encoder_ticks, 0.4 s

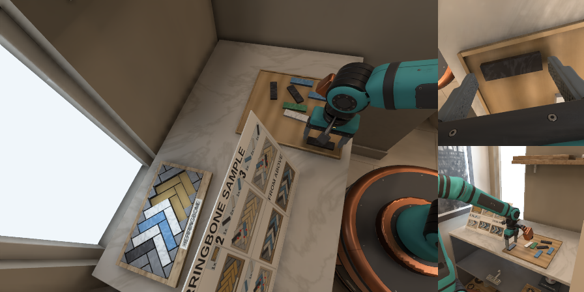R joints 23 -10 131 0 60 78, 461 -168 40, -1 0 -100, 98 -18 -1, 90. Base. Camera 623 198 649, 22 -43 -88, -97 -21 -14
2306,1930,3536,2047,2728,2931,90,0,0,2048

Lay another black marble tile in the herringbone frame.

2307,1937,3546,2047,2710,2931,90,0,0,2048
